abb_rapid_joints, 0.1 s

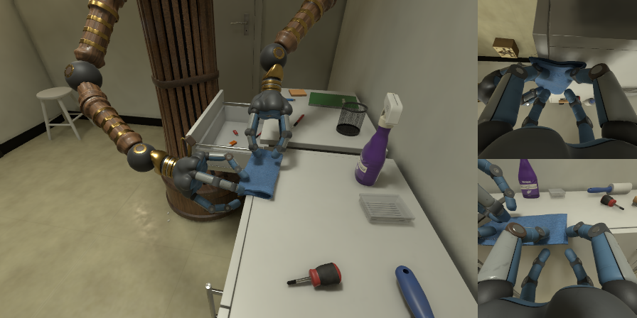R joints 71 40 -96 75 138 -27 33, 810 -256 796, 74 64 -18, 36 -61 -70, 53, tips 0 -35 179, 37 0 179, 0 38 179, -37 0 179. L joints 15 87 -122 91 43 -34 22, 765 -124 836, 46 -40 -79, 4 90 -43, 50, tips 0 34 179, 35 0 179, 0 -35 179, -35 0 179. Torso joints 353. Camera 1188 -504 1223, -67 45 -59, 56 83 -1
T_ROB_R: MoveAbsJ [71.3,40.2,-95.6,75.1,138.1,-27.5,32.7], vmax, fine, tool0;
T_ROB_R: g_MoveTo 52.9;
T_ROB_R: Set_thumb [0.0,-35.0,179.1];
T_ROB_R: Set_index [36.7,-0.1,179.0];
T_ROB_R: Set_middle [0.0,37.5,179.0];
T_ROB_R: Set_ring [-37.2,0.2,179.1];
T_ROB_L: MoveAbsJ [15.3,86.5,-121.7,91.2,43.5,-34.0,22.2], vmax, fine, tool0;
T_ROB_L: g_MoveTo 50.0;
T_ROB_L: Set_thumb [0.0,34.4,178.5];
T_ROB_L: Set_index [34.6,0.5,178.6];
T_ROB_L: Set_middle [0.2,-35.2,178.9];
T_ROB_L: Set_ring [-34.9,0.1,179.1];
Set_torso [352.6];

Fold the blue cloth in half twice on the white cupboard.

T_ROB_R: MoveAbsJ [70.2,40.4,-95.2,75.5,137.8,-25.8,33.5], vmax, fine, tool0;
T_ROB_R: g_MoveTo 43.1;
T_ROB_R: Set_thumb [0.0,-29.1,179.1];
T_ROB_R: Set_index [31.7,-0.1,179.0];
T_ROB_R: Set_middle [0.0,32.5,179.0];
T_ROB_R: Set_ring [-31.3,0.2,179.1];
T_ROB_L: MoveAbsJ [15.3,86.3,-121.8,90.9,43.3,-33.8,22.2], vmax, fine, tool0;
T_ROB_L: g_MoveTo 56.3;
T_ROB_L: Set_thumb [0.0,41.1,180.9];
T_ROB_L: Set_index [37.0,1.6,180.0];
T_ROB_L: Set_middle [0.3,-34.9,179.1];
T_ROB_L: Set_ring [-35.4,0.0,179.1];
